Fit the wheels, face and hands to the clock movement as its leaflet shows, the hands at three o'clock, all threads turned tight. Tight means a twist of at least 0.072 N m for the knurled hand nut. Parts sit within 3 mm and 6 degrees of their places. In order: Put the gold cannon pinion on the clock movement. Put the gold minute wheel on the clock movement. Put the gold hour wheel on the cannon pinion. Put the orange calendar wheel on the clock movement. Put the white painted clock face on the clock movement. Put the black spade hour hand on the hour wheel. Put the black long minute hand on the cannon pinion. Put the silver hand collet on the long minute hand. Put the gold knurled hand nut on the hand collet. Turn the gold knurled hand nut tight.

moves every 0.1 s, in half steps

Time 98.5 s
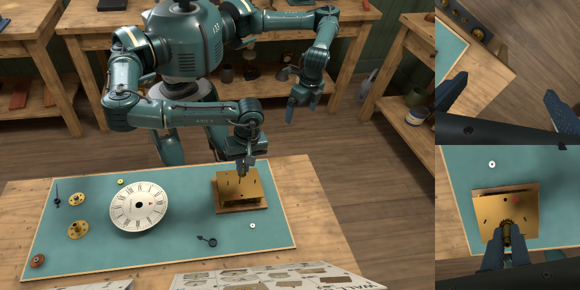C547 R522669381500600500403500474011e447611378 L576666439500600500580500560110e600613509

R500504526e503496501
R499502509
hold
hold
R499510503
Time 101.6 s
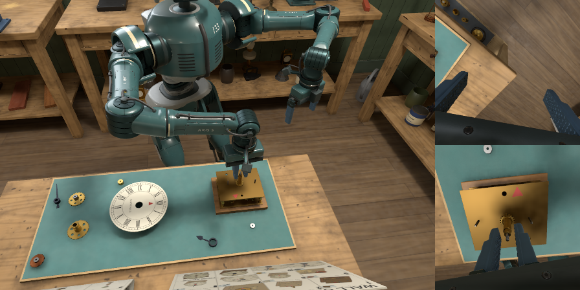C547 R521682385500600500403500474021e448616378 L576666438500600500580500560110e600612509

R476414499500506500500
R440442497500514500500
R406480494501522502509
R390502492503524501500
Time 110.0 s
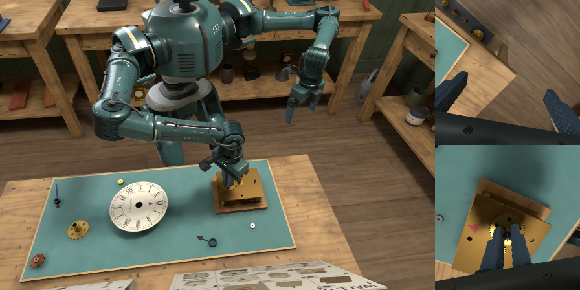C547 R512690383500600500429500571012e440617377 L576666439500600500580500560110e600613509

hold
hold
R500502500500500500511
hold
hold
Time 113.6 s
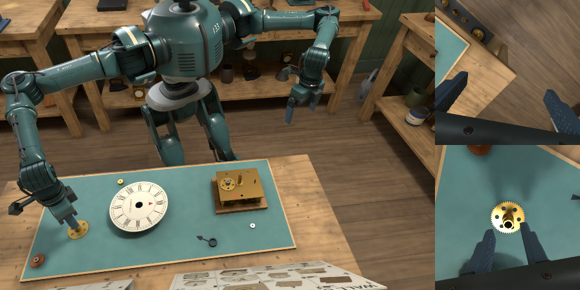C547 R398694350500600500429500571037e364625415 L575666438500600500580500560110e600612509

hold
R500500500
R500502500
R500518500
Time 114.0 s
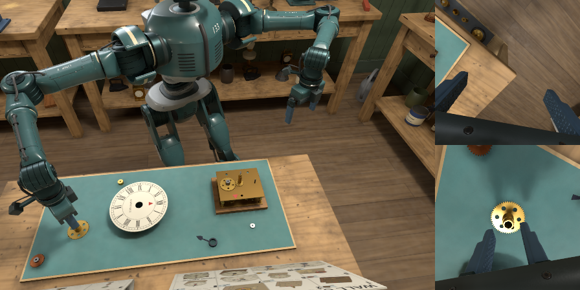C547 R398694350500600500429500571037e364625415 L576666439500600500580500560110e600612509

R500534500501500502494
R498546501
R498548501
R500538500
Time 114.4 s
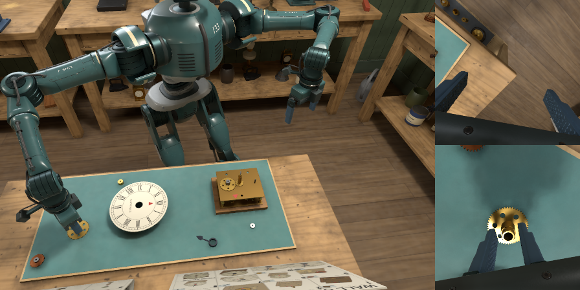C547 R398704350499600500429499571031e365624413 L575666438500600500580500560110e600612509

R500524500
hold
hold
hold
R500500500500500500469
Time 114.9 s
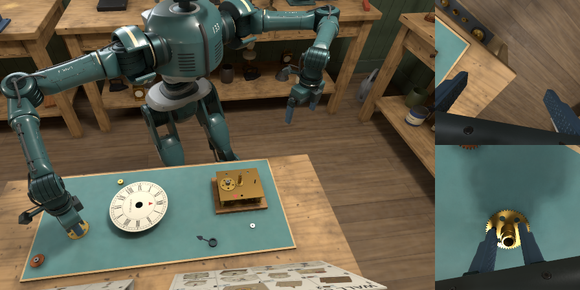C547 R398706350499600500429499571031e366624412 L576666438500600500580500560110e600612509

hold
hold
hold
hold
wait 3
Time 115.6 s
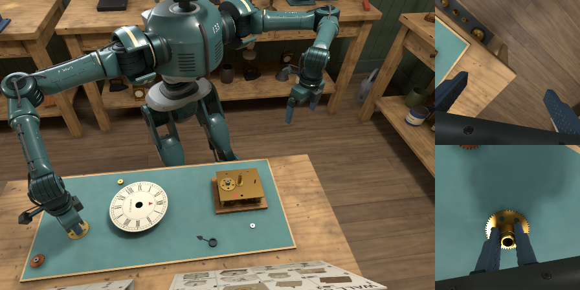C547 R398706350499600500429500571020e366624412 L576666438500600500580500560110e600612509

R512476503
R527450508
R554438514
R577442522
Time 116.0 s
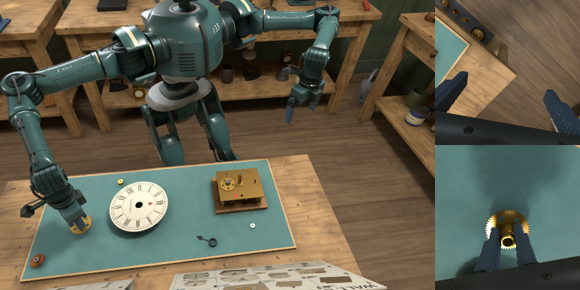C547 R403698352499600500429500571020e365624413 L575666439500600500580500560110e600612509

R591450525
R594458527
R597464529
R599468528
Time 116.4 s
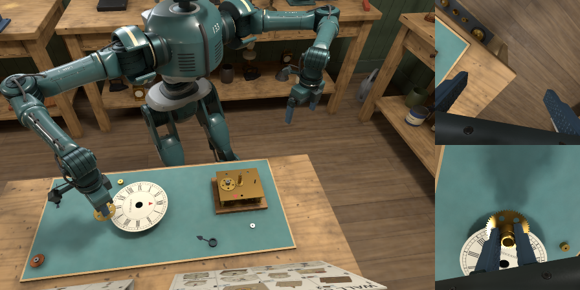C547 R423688357499600500429499571020e369622407 L575666438500600500580500560110e600612509

R599470530
R601470529
R600472527e551480450
R599476528e557476450
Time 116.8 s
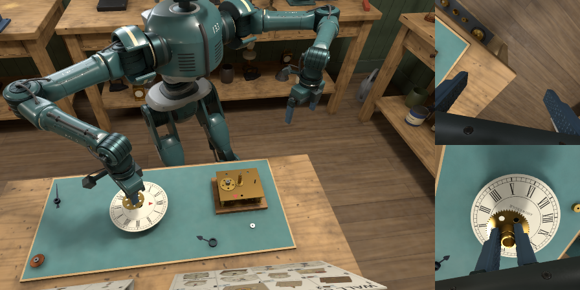C547 R444682363499600500429499571020e378620397 L576666438500600500580500560110e600612509

R601476529499500498500e563476449
R604478530e569478451
R601478529e576474455
R601480529e584474458
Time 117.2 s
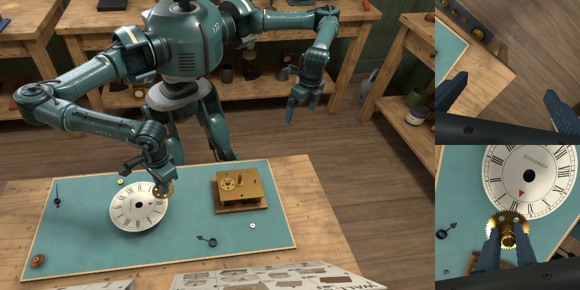C547 R466677369499600500429500571020e394614386 L575666439500600500580500560110e600612509

R601480529e588476463
R602482531e591480468
R601484529e596480475
R604484530
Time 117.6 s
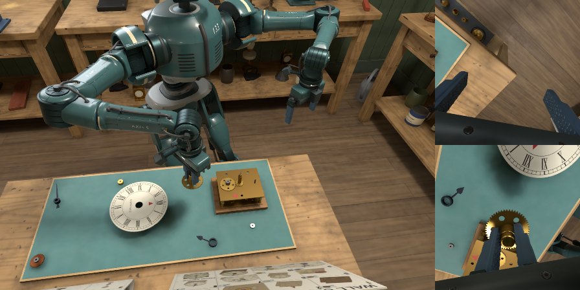C547 R485674375499600500429499571020e414609379 L575666438500600500580500560110e600613509

R601486529
R601488529
R599490528
R594494527e587492506
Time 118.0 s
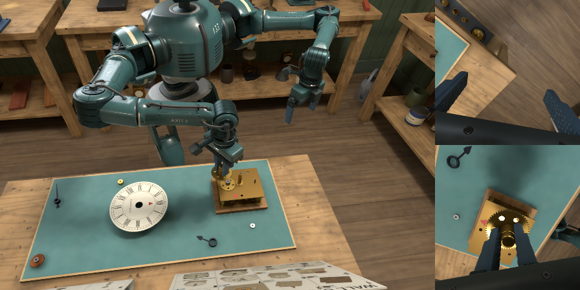C547 R509671382499600500429499571020e435608377 L576666438500600500580500560110e600612509

R575502523e571496509
R555506516499498498500e551500509
R527506508
hold
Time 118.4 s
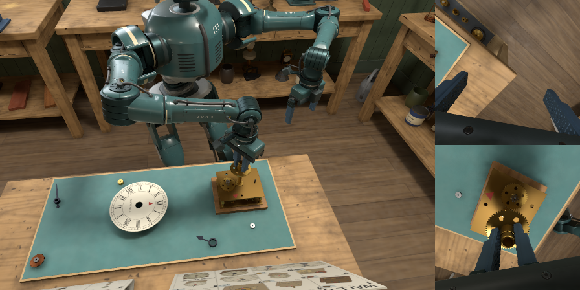C547 R521672385500600500429500570020e447608379 L576666439500600500580500560110e600613509

hold
hold
hold
hold
R499508498
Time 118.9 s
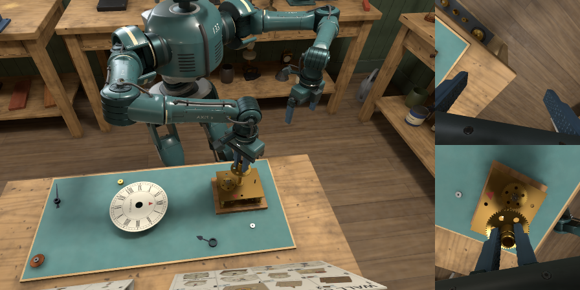C547 R521672385500600500429500570020e447608379 L576666438500600500580500560110e600613509

R500518496
R500534496
R502544499
R501540502
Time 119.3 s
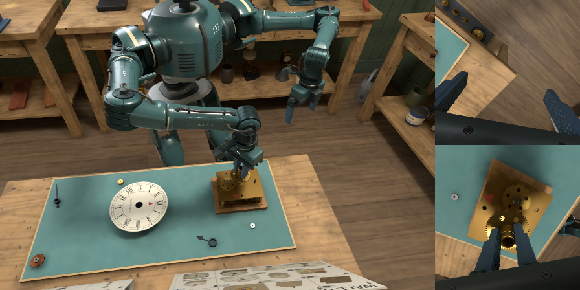C547 R521680385500600500429500570020e448611378 L576666438500600500580500560110e600613509

R500526500
R500512500
hold
hold
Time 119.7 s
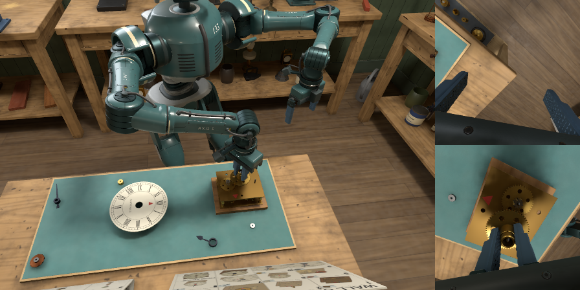C547 R521682385500600500429500570020e448613378 L576666438500600500580500560110e600613509

R500524500
R500544500
R498540501e502514499
R500518500e500502500
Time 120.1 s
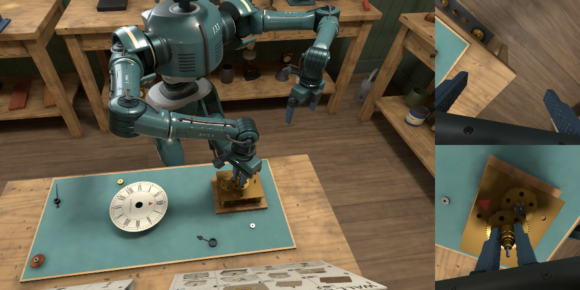C547 R521689385500600500429500570020e449616378 L576666438500600500580500560110e600612509

hold
hold
hold
R500504500500500500510
hold
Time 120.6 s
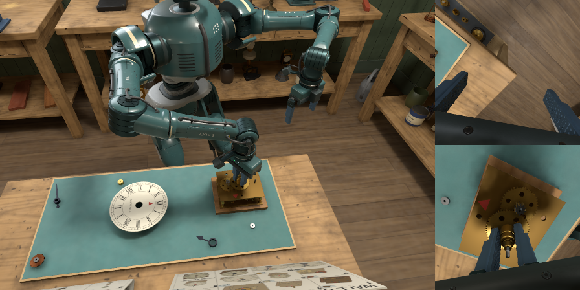C547 R521689385500600500429500570020e449616378 L575666439500600500580500560110e600612509

hold
hold
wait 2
R500468500
R495438498
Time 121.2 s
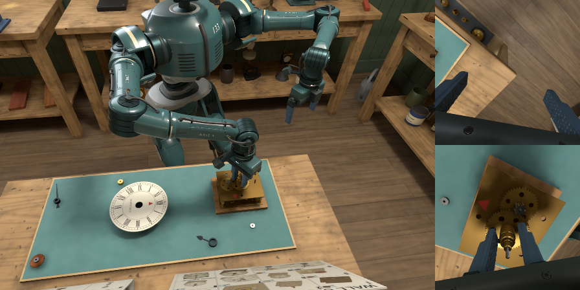C547 R521687384500600500429500570030e449615378 L576666438500600500580500560110e600612509

R474424489500504500500
R447432477500508500496
R421454466500510500500e417474494
R402476459500510500500e401486496
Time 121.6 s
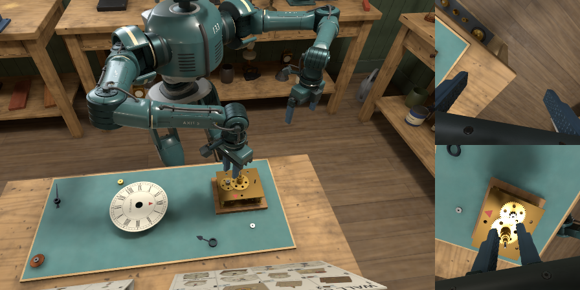C547 R511673380501600500432501574026e437609377 L576666438500600500580500560110e600612509

R395494457503510501500e394498501
R393502456503512501500e395506508
R395506457500512500500e400510514
R393508456498510501500
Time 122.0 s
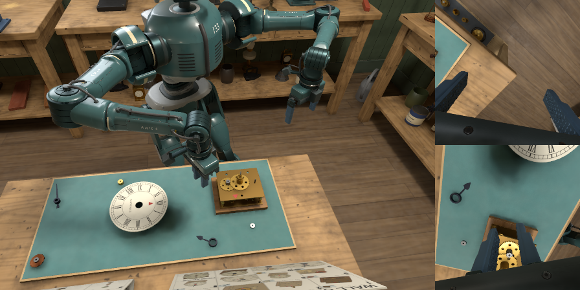C547 R489673371501600500439500579026e414609379 L576666438500600500580500560110e600612509

R393510456501510502500
R394512456501512502500
R395514457501512502500
R398514459501510502500
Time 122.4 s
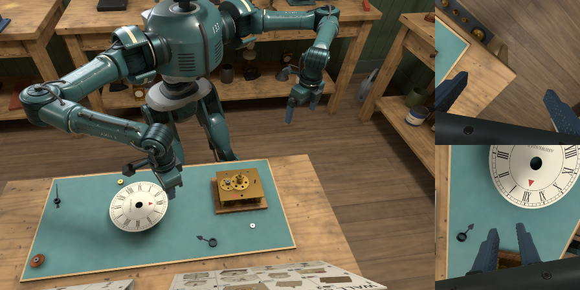C547 R466675362501600501445500584026e395614385 L575666438500600500580500560110e600612509

R394514456500510500500
R397516457498510501500
R395518457498512501500
R398518459501512502500
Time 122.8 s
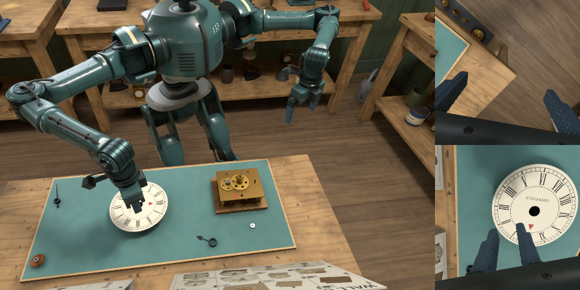C547 R444679353501600500452500588026e381618394 L575666439500600500580500560110e600612509

R395520457501510502500
R395520457500510500500
R397520457500512500500
R400520458498512501500
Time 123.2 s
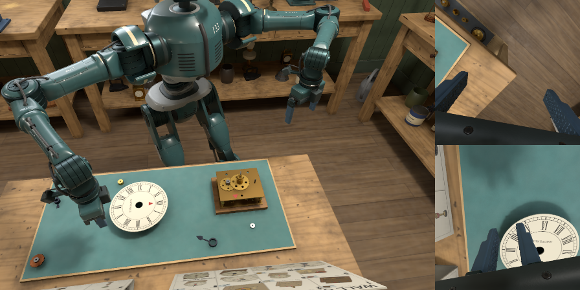C547 R422683344501600501459500591026e374621401 L575666439500600500580500560110e600612509

R398524459498510501500
R398524459500510500500
R397526457500512500500
R400526458499510503500
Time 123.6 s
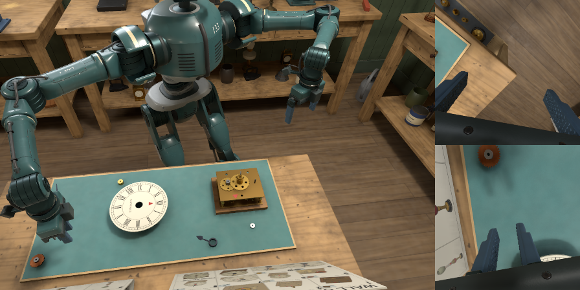C547 R400688335501600501467500594026e372622404 L575666438500600500580500560110e600612509

R403528461499510503500
R410528462498510501500
R428528469498508501500
R449524478498506501500
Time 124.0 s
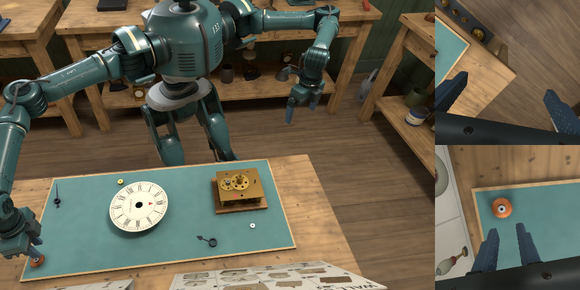C547 R381694328501600500473500596026e375622400 L575666438500600500580500560110e600612509

R476514489
hold
hold
R500500500
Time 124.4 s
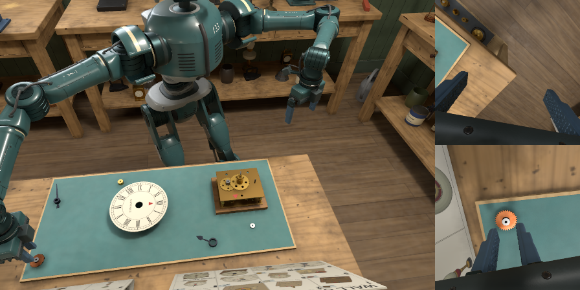C547 R378696326500600500474500597026e376623399 L576666439500600500580500560110e600612509

R499502498
R499514498
R500528496503500501497
R500536496
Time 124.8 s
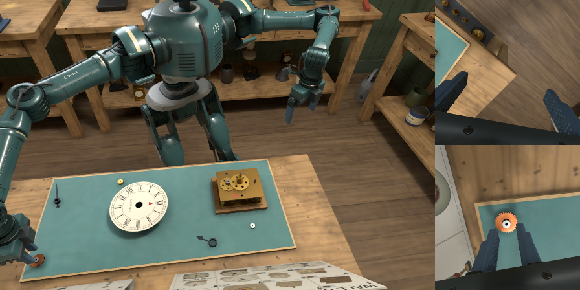C547 R378698326500600500474500597026e378623398 L576666439500600500580500560110e600612509

R499536498
R500528500
R500518500
R500510500
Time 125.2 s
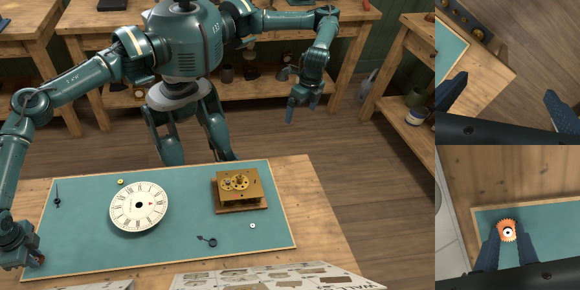C547 R378705325500600501474499597023e380625396 L575666438500600500580500560110e600612509

hold
hold
R500500500500500500477
hold
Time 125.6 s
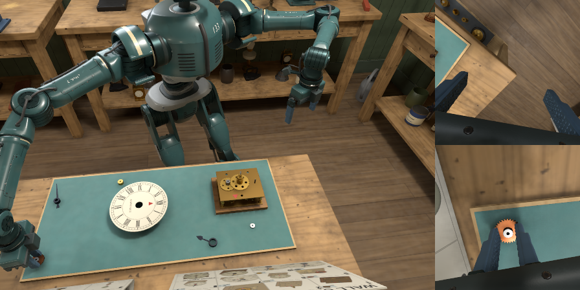C547 R378705325500600501474499597018e380625396 L576666438500600500580500560110e600612509

hold
hold
hold
hold
R513476505
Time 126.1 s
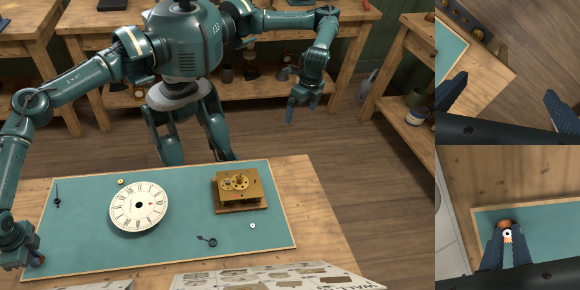C547 R378705325500600501474499597013e380625396 L576666438500600500580500560110e600612509

R531452513
R560440523
R583446532
R596454537
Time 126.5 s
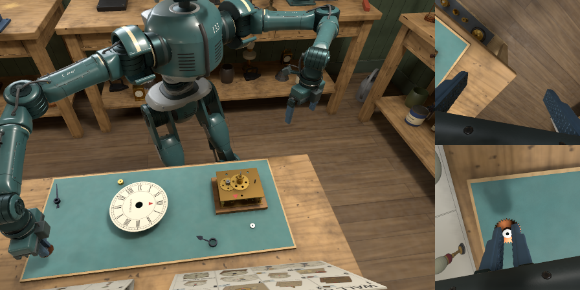C547 R389695330500600500474500597013e374622401 L576666439500600500580500560110e600612509

R601460540
R603464539
R603468539
R604472541
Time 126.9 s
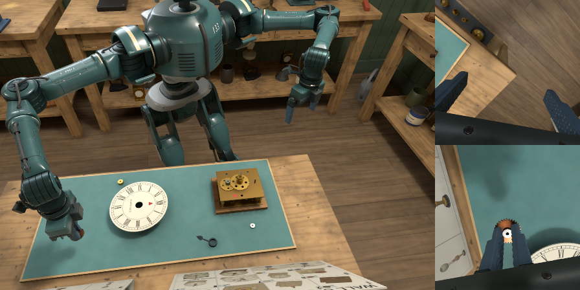C547 R408687337500600500475500597013e373622402 L576666438500600500580500560110e600612509

R604474541
R604476541
R606476540
R604478541e538488467 Le499500498
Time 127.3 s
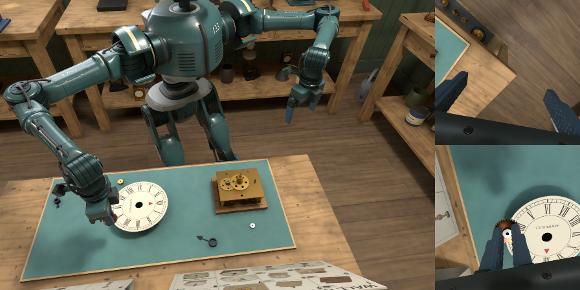C547 R430682346500600500474500597013e378621397 L576666438500600500580500560110e600612509

R604480541e543486464
R604480541e553488460
R607482542500500500500e555488461
R606482540
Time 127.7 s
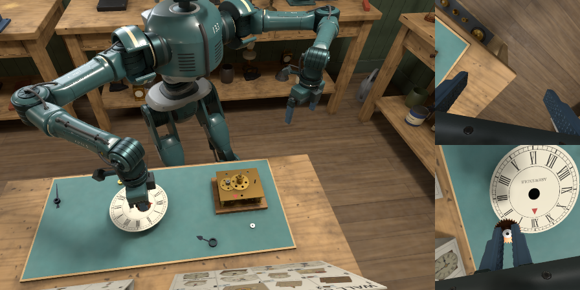C547 R452678354500600500475499597013e389618389 L575666439500600500580500560110e600613509

R606482540
R607484542
R605486543
R607488542
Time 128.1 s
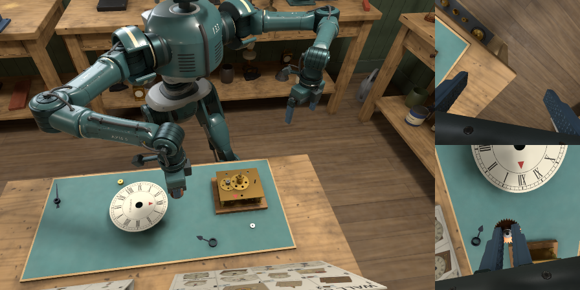C547 R478674364499600500475499597013e405616381 L576666438500600500580500560110e600613509

R609488541
R607490542e594488482
R607492542e599486488
R607494542e602486496
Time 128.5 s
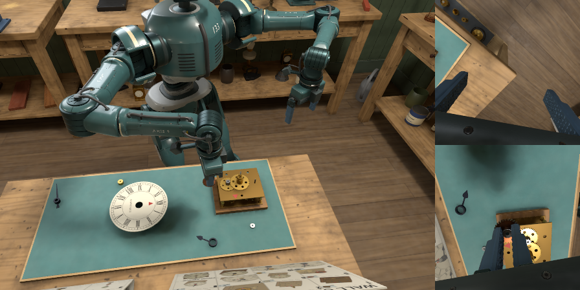C547 R501671373499600501475499597013e426614377 L575666438500600500580500560110e600612509

R605498543
R607500542497498499500
R607508542
R596524537
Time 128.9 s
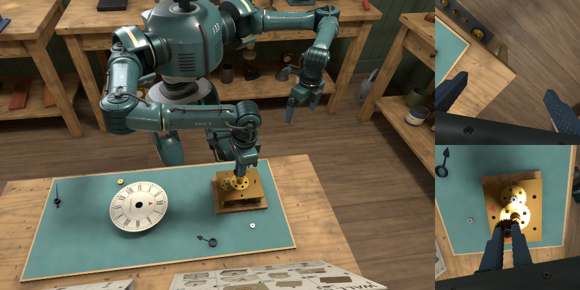C547 R520671381499600500474500596013e449614378 L575666438500600500580500560110e600613509

R580538531
R545548518e547520515
R515550505
R499532498
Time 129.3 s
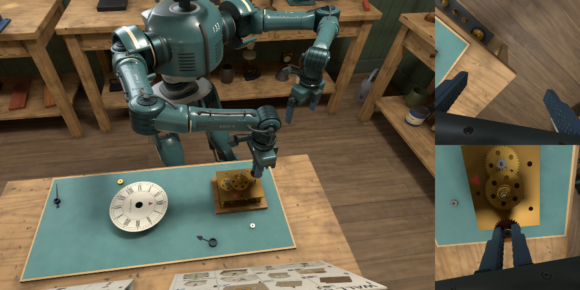C547 R534680386499600500474500596013e460618382 L576666438500600500580500560110e600612509

R497514499
hold
hold
R498504496
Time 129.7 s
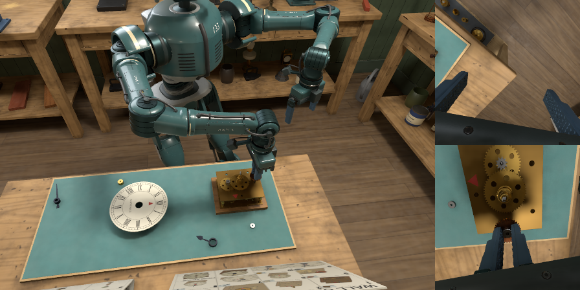C547 R534683386500600500474500596013e460619381 L576666439500600500580500560110e600612509

R500508496
R500514496
R500516500
R500522500
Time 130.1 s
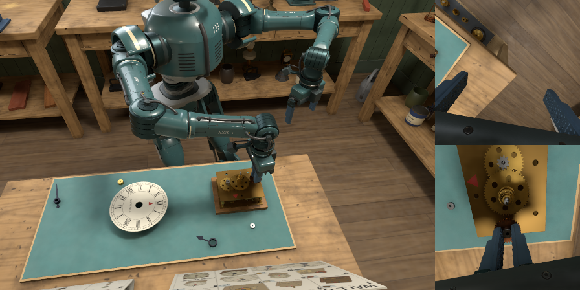C547 R534686385500600500474500596013e460620381 L576666439500600500580500560110e600612509

R500526500
R500522500
R500514500
R500506500
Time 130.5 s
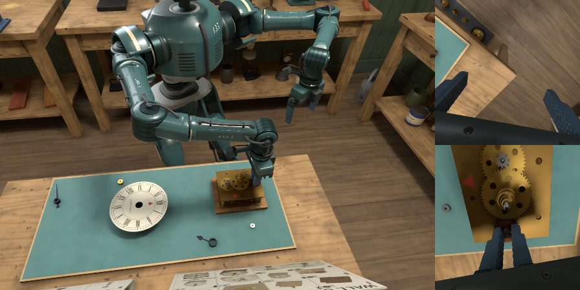C547 R534690385500600500474500596013e460623382 L575666439500600500580500560110e600612509

hold
hold
R500502500500500500510
hold
hold
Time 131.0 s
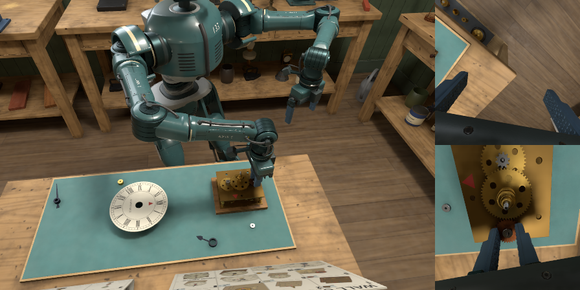C547 R534690385500600500474500596023e460623382 L576666439500600500580500560110e600612509

hold
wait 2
R498480501
R500454500
R502432499
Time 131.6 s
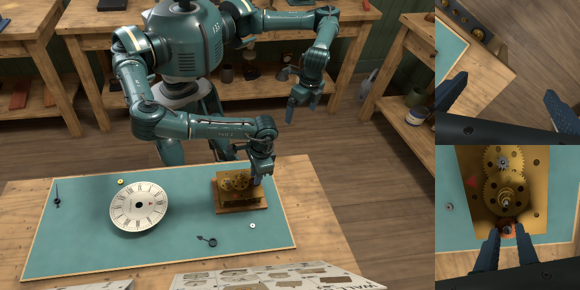C547 R534685385500600500474500596023e460621381 L576666438500600500580500560110e600613509

R500428500e498458501
R500436500
R500452500
R500474500
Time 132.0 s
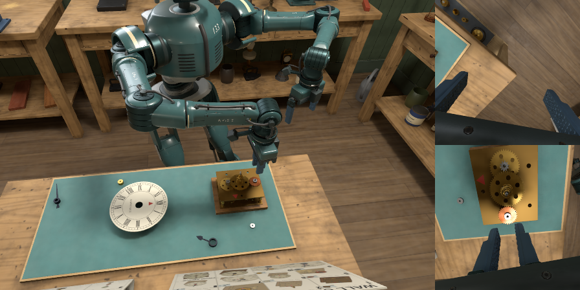C547 R534672385500600500474500596023e459614382 L576666439500600500580500560110e600613509

hold
hold
hold
B500501497
B500502488
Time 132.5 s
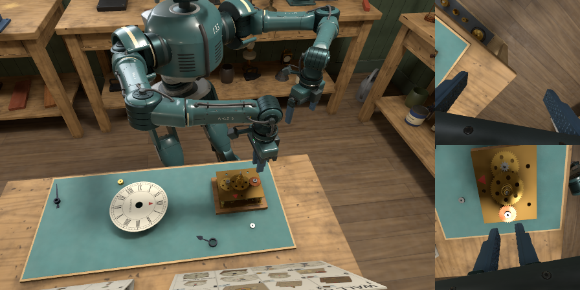C547 R534671385500600500474500596023e459613382 L576666438500600500580500560110e600613509

B501504474
B502506461
B503508449
B504510440
